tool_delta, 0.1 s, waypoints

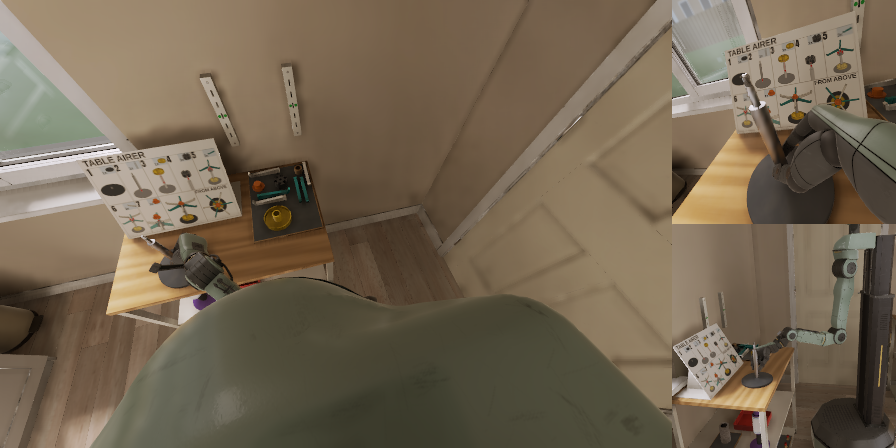R -532 721 308, -75 66 -7, -9 1 100, 4, tips 19 41 148, 21 74 150, 8 52 83, -14 49 74. Base. Camera 797, 0 86 52, 100 0 0

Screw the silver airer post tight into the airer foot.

R500499501478500520496t506537483i508462481m500500495r500501496 B500500500
